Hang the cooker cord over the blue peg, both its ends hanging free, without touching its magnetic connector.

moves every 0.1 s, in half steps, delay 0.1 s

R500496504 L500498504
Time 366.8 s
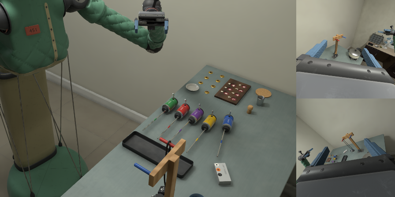C536 R387669447599507492490543410110e281760517 L511664589498507400400504502110e520751731

L502500494502500500500
L503504480506502498500
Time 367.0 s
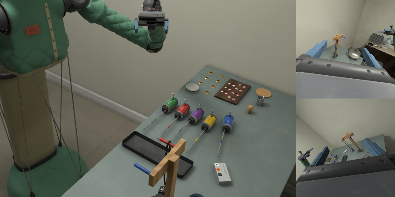C536 R387669447599507492490543410110e281760517 L511664589498507400400504502110e520751731

L508510458512506493500
L514516431520508491500
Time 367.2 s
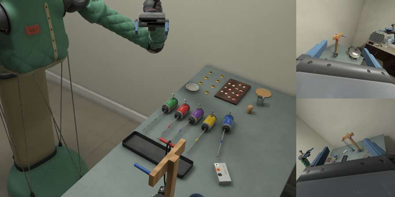C536 R387669448599507492490543410110e281760517 L512665585497510401400506504110e521750729

L516520415524510491500
L517520407525510489500
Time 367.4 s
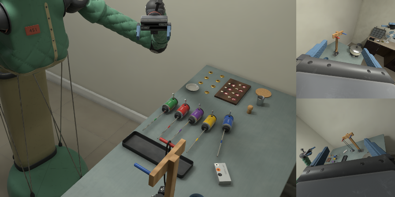C536 R387669448599507492490543410110e281760517 L514668576494518402401509508110e526746723

L517522409525510489500
L517522409527510487460
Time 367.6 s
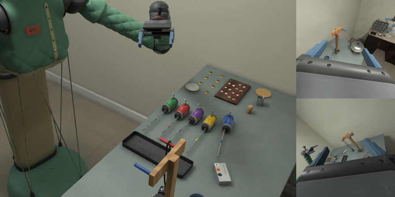C536 R387669447599507492490543410110e281760517 L516670566491528404402512513110e530741713

L517520409527510487460
L519520409525510489460
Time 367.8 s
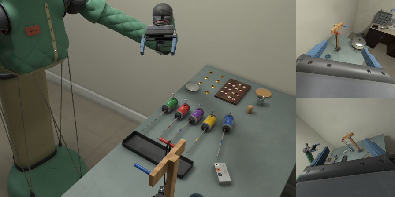C536 R387669447599507492490543410110e281760517 L518673555489538408403515518099e534736703

L519522407525512489460
L519522407527512489460
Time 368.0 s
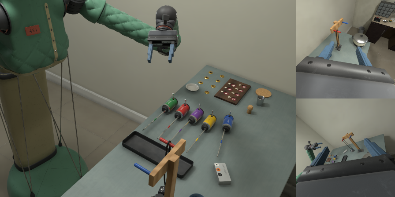C536 R387669447599507492490543410110e281760517 L520676545487547413404517523060e536732692

L519520409527510489475
L519520409525508487500e496452386
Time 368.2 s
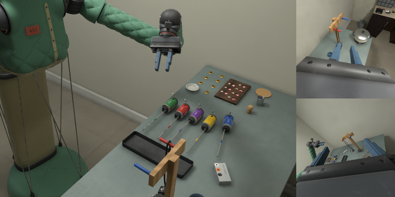C536 R387669447599507492490543410110e281760517 L522678534485556419406518530024e537726681

L519520409525510487500
L519522409527510487500
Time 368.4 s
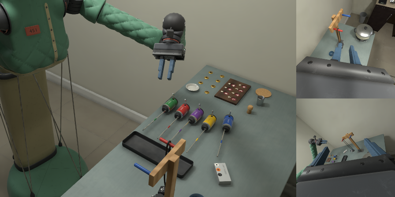C536 R387669447599507492490543410110e281760517 L524681523485565425408520535024e537721670

L519524411525510489500
L518530413525510489500
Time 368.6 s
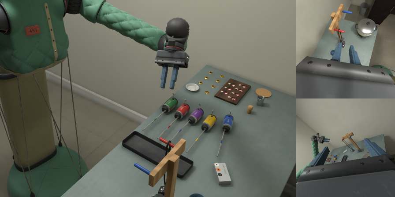C536 R387669447599507492490543410110e281760517 L526684513485573433411520541024e537714659

L518538413527510487500
L514542417525510487500
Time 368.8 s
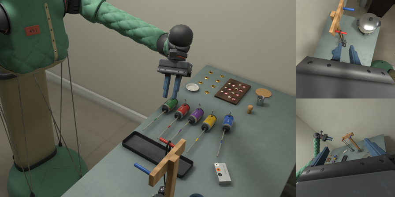C536 R387669447599507492490543410110e281760517 L528688503486580441414519547024e535708648

L510548425521508489500
L507556436518506491500
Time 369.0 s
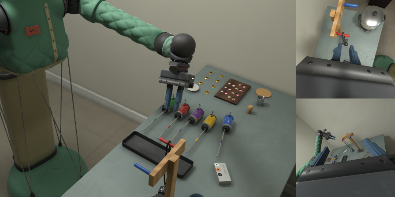C536 R387669447599507492490543410110e281760517 L529693494487585450416518552024e532702638

L502552454512504493500
L499540474e472506453
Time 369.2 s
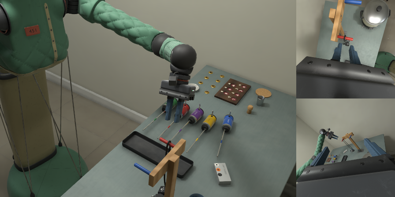C536 R387669447599507492490543410110e281760517 L530700487489589456418517555024e528699630

L499522488e478512469
hold
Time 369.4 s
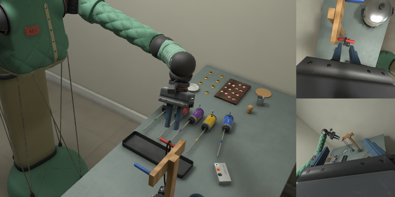C536 R387669447599507492490543410110e281760517 L530703484489589457418517555024e526700627

hold
hold
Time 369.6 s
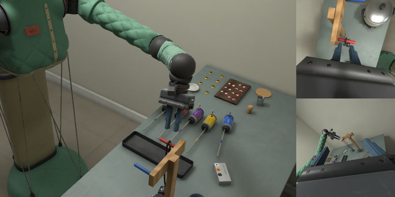C536 R387669448599507492490543410110e281760517 L530704484489589456418517555024e525701626

hold
hold
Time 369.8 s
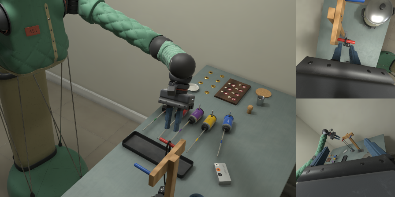C536 R387669448599507492490543410110e281760517 L530704484489589456418517555024e525701626

hold
L500494508
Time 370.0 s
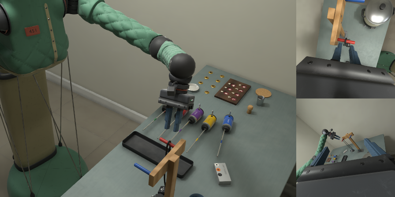C536 R387669447599507492490543410110e281760517 L530704483489589456418517555024e525701626

hold
hold
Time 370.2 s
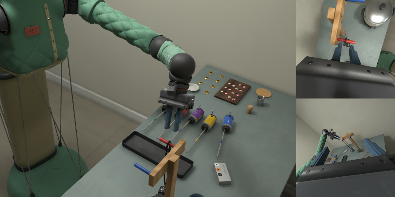C536 R387669447599507492490543410110e281760517 L530704484490589456418517555024e525701626

R498496504
hold
hold
